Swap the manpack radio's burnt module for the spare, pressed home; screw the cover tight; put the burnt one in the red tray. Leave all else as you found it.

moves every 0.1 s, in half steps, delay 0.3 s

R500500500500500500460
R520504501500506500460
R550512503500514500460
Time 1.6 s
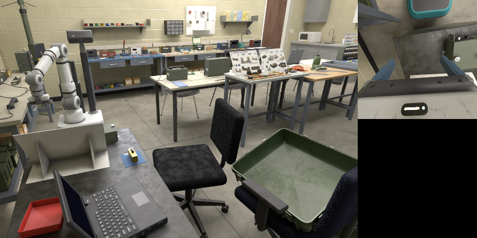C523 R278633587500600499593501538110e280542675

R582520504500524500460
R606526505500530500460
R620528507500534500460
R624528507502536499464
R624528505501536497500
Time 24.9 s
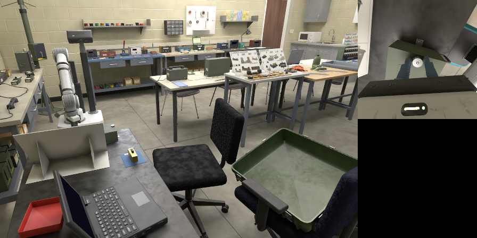C523 R326666586500600500433500575032e295547650

R500498500501612502500
R499500498501612502500
R500500500500612500500
R498500501500614500500
R500500500500614500500
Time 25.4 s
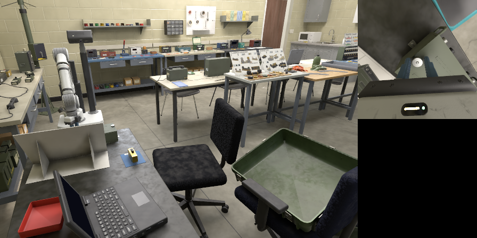C523 R326666586500600500529500596032e295547650

R500500500501612502500
R501498502501612502500
R500498500500612500500
R500500500498614501500
R500500500499614503500
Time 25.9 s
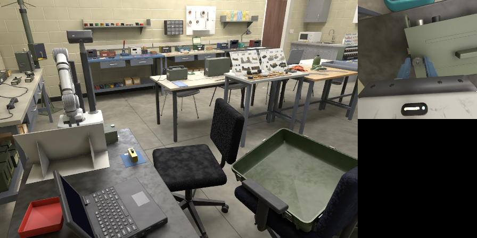C523 R326666586500600500597500526032e295547650

R501500502501612502500
R500500500500612500500
R500500500500612500500
R500500500498614501500
R500500500498614501500
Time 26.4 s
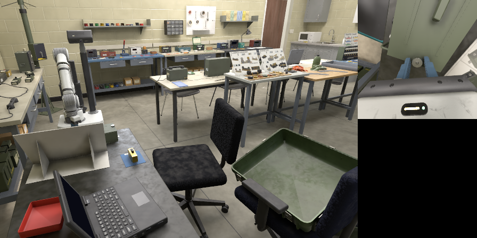C523 R326666586500600500572500431032e295547650

R500498500500612500500
R500498500500612500500
R500500500500598500500
R500500500501570502500
R500500500501540502500
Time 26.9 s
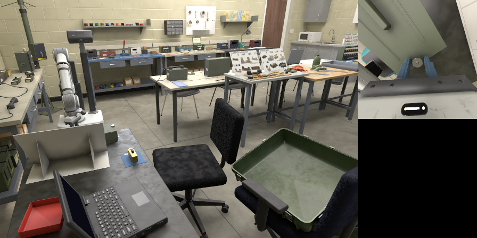C523 R326666586500600500479500402032e295547650

hold
hold
hold
R500500500500500500468
hold
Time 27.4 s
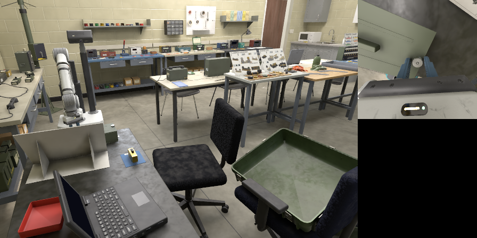C523 R326666586500600500439500421032e295547650

hold
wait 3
R500498500500498500500
R500496500500484500500
R500492500499464498500
R500492500499432498500
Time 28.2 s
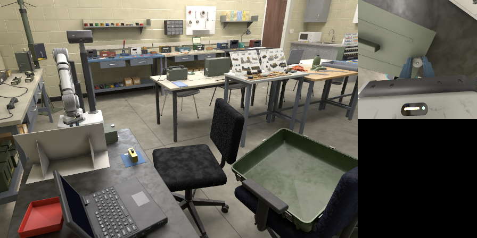C523 R326666586500600500438500421025e295547650

R500492500499404498500
R500492500500390500500
R500492500499388498500
R500492500501388497500
R500492500502386499500
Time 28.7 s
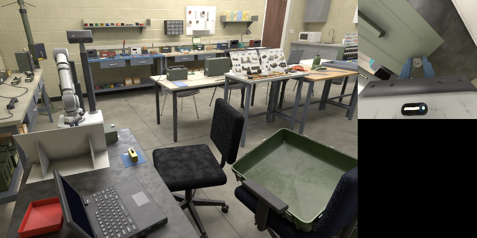C523 R326666586500600500480500402025e295547650

R500492500500386500500
R500492500499386498500
R500492500499388498500
R500492500500388500500
R500492500500388500500
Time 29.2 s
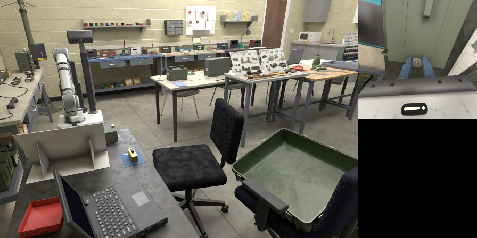C523 R326666586500600500573500431025e295547650

R500492500499386498500
R500492500501386497500
R500492500502388499500
R500492500500388500500
R500492500499386498500
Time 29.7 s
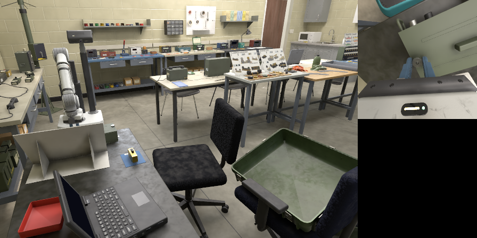C523 R326666586500600500597500526025e294547651

R500492500499386498500
R502492499499388498500
R502492499500388500500
R500492500501386497500
R500494500501386497500
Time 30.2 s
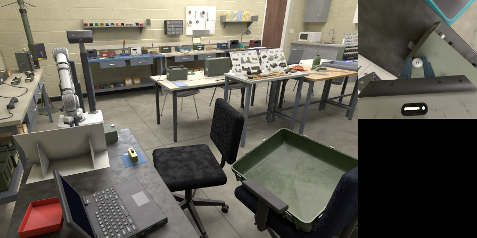C523 R326666586500600500528500596025e294547651

R500494500499388498500
R500494500500388500500
R500494500500388500500
R500494500499386498500
R500494500499392498500
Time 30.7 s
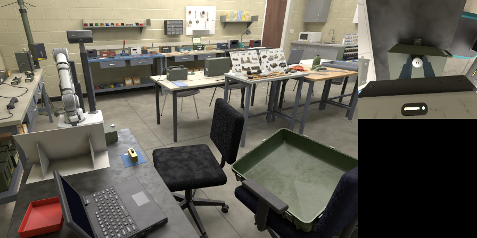C523 R326666586500600500433500574025e294547650

R500494500499416498500
R500494500500444500500
R500494500500472500500
hold
hold
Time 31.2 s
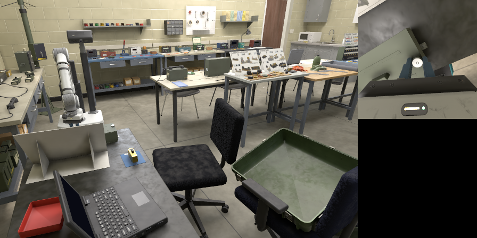C523 R326665586500600500401500490025e294547651

R500494500500500500515
R500494500500500500507
hold
hold
R499502503502504499500
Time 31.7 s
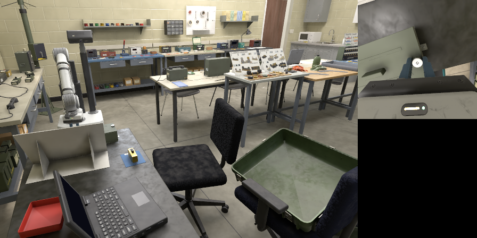C523 R326665586500600500403500477026e294547651

R499504503502518499500
R500504500500536500500
R500504500498568501500
R500502500500596500500
R500500500500610500500
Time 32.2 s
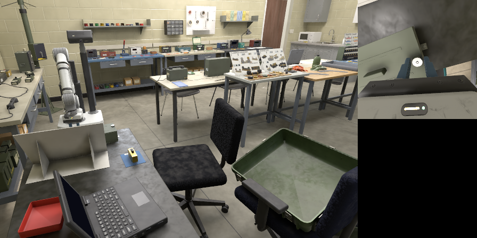C523 R326665586500600500402500482032e294547651

R500498500501612502500
R501498502501612502500
R500500500501612502500
R500500500501612502500
R500500500498612501500
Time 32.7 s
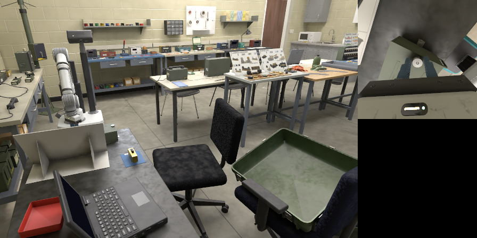C523 R326666586500600500420500560032e294547650

R500500500498614501500
R500500500500614500500
R500500500501612502500
R500498500501612502500
R500498500500612500500
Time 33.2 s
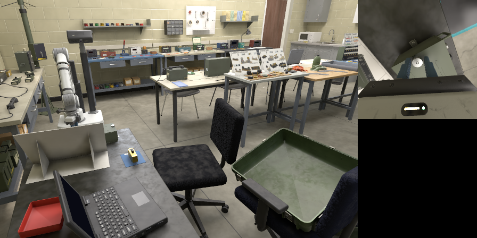C523 R326666586500600500509500600032e294547651

R500500500500614500500
R498500501500614500500
R500500500501612502500
R500500500501612502500
R500500500500612500500
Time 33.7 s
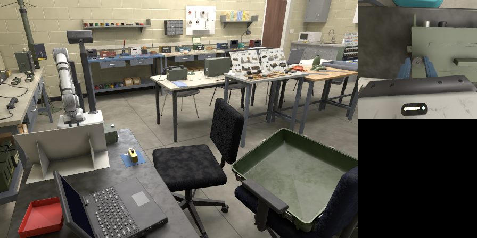C523 R326665586500600500590500544032e294547650

R500498500498614501500
R500498500498614501500
R501500502501612502500
R500500500500612500500
R500500500500612500500
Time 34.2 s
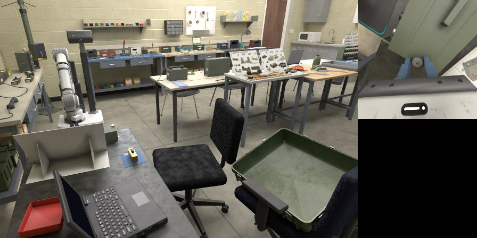C523 R326665586500600500585500447032e294547650

R500500500500614500500
R500500500501614502500
R500500500499608503500
R500500500498582501500
R500498500500554500500
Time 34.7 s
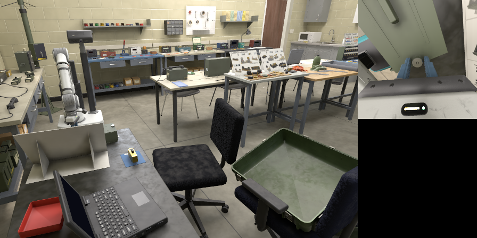C523 R326666586500600500499500400032e294547650

R500498500500528500500
hold
hold
hold
R500500500500500500468
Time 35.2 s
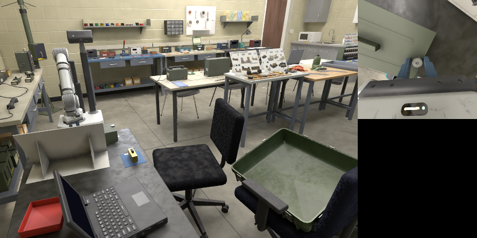C523 R326665586500600500439500421032e294547650

hold
hold
hold
R500500500500496500500
R500496500500482500500
R500494500500464500500
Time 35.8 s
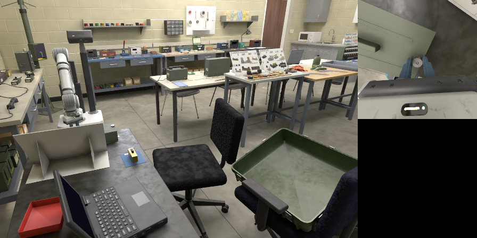C523 R326665586500600500438500421025e294547650

R500492500500432500500
R500492500500404500500
R500492500502390499500
R500492500502388499500
R500492500501388497500
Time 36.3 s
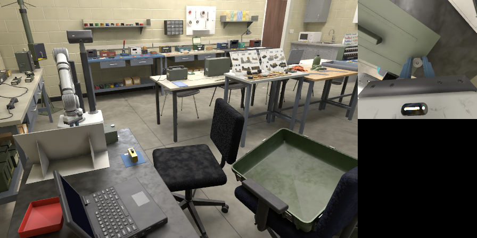C523 R326665586500600500462500408025e294547651

R500492500501388497500
R500492500499388498500
R500492500500386500500
R500492500500386500500
R499494498499388498500
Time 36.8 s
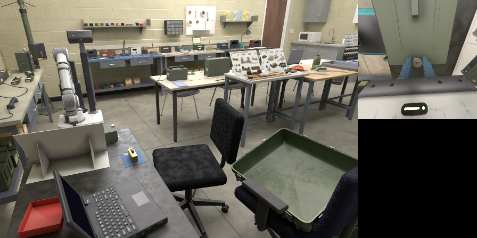C523 R326665586500600500557500418025e294547651

R499494498501388497500
R499494498502386499500
R500494500500386500500
R500494500499388498500
R500494500499388498500
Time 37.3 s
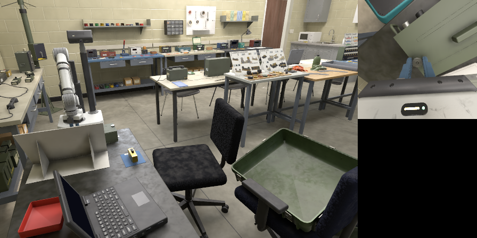C523 R326665586500600500600500506025e294547651

R502494499499386498500
R502494499499386498500
R502494499501388497500
R502494499501388497500
R502494499501386497500
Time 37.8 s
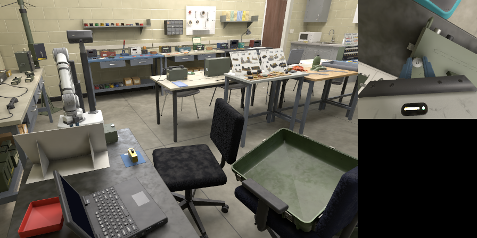C523 R326665586499600500547500588025e294547651

R502494499501386497500
R500494500501388497500
R500494500499388498500
R500494500499388498500
R500494500500386500500
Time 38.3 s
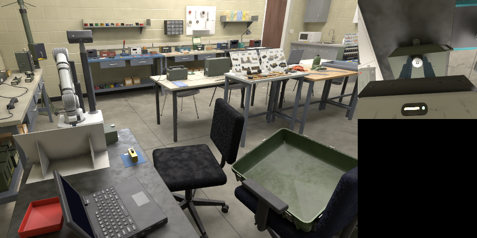C523 R326665586500600500449500586025e294547651

R501498502500392500500
R501502502502416499500
R498500501502446499500
R498500501500474500500
hold
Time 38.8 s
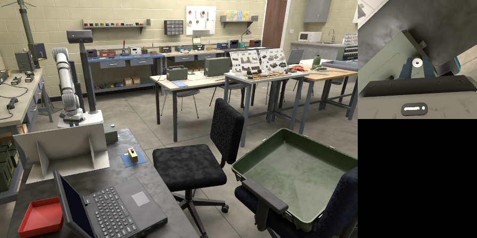C523 R326664586500600500400500503025e294547651

R501500502500498500500
R500498500
hold
hold
hold
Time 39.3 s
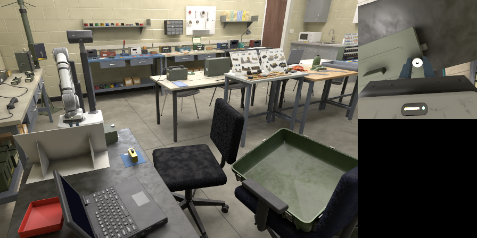C523 R326665586500600500403500477025e294547651

R503482501500520500500
R508466504500542500500
R521470509500564500500
R534488517500580500500
R541500519500590500500
R539504520500592500500
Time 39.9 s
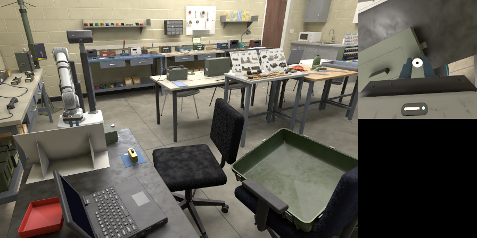C523 R327661587500600500400500492025e293546653

R529516515500590500500
R516528509501582502500
R505530502500560500500
R500524500500534500500
R500514500500514500500
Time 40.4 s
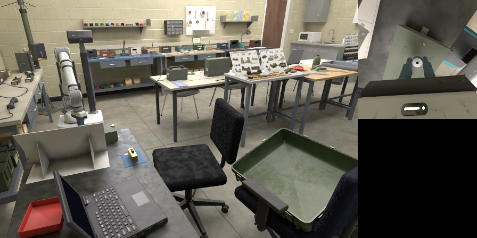C523 R336661591500600500423500564025e296546654

hold
hold
hold
R500502500500500500514
R500502500500500500513
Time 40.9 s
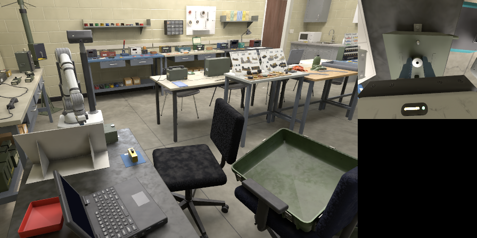C523 R336666591500600500446500584025e298547651

hold
hold
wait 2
R500484500500504500500
R500460500500510500500
R516446509500526500500
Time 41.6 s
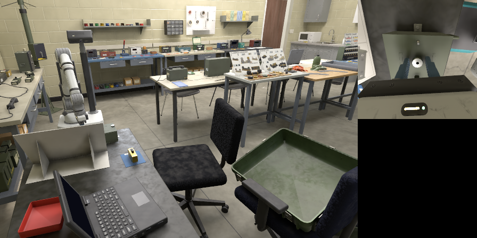C523 R336667591500600500446500584038e298547651

R547448523498548501500
R578464537500560500500
R597482547500562500500
R604496551501562502500
R607500552500562500500
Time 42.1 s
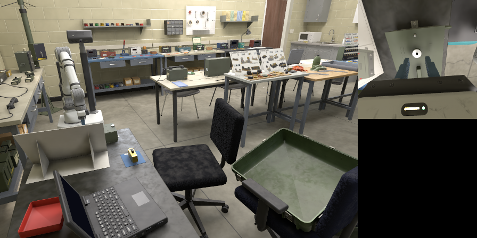C523 R341657593500600500463500593038e296546656

R607502552500564500500
R605504553500564500500
R588520542500560500500
R555544527501554497500
R524556512501538497500
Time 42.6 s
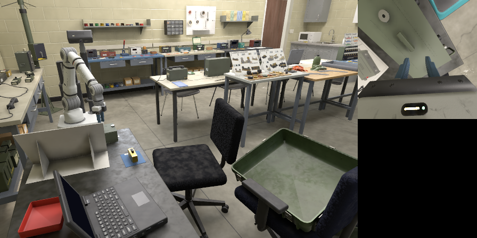C523 R367655606499600499519501598038e306547658

R508548504502520499500
R503530501500506500500
hold
hold
hold
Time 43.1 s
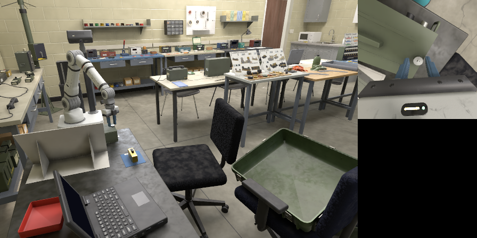C523 R380665613499600500555500583038e317552655

hold
R500500500
R503500501
hold
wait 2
R500500500500500500462
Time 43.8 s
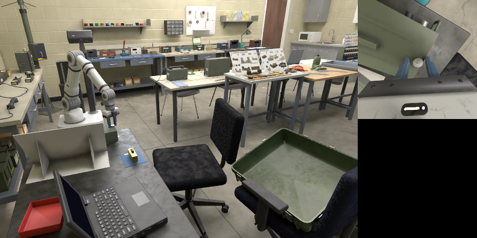C523 R381666613500600500556500583038e318552654

hold
hold
hold
hold
hold
R500500500500498500500
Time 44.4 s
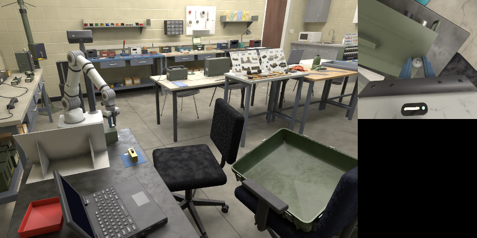C523 R381666613500600500556500583026e318552654

R500500500500484500500
R500500500500464500500
R500500500502434499500
R500500500502410499500
R500500500501400497500
R500500500501398497500
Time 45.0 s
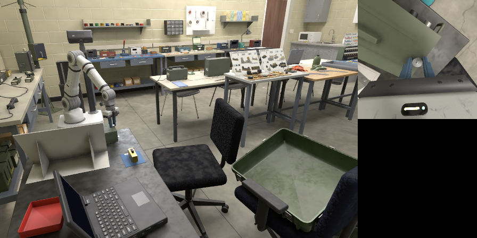C523 R381666613500600500540500592025e318552654

R500500500502396499500
R500500500500396500500
R500500500502396499500
R500500500502396499500
R500500500502396499500
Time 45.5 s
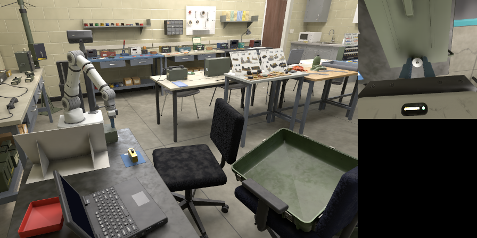C523 R381666613500600500452500588025e318552654

R500500500500396500500
R500500500500396500500
R500500500500396500500
R500500500502398499500
R500500500502402499500
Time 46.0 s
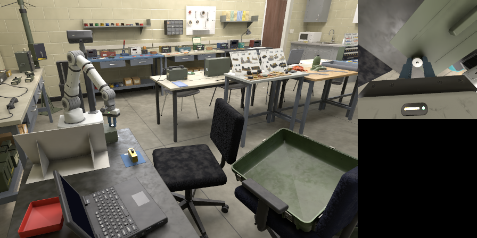C523 R381666613500600500401500513025e318552654

R500500500502422499500
R500500500500446500500
R500500500500472500500
hold
hold
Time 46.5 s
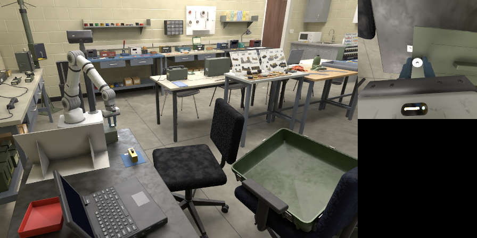C523 R381666613500600500422500437025e318552654

R500500500500500500514
R500500500500500500507
hold
hold
R500500500500504500500
R500500500500518500500
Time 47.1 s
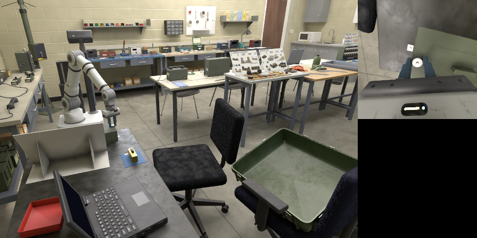C523 R381666613500600500428500431032e318552654

R500498500500536500500
R500498500500566500500
R500498500500592500500
R500500500498604501500
R500500500498606501500
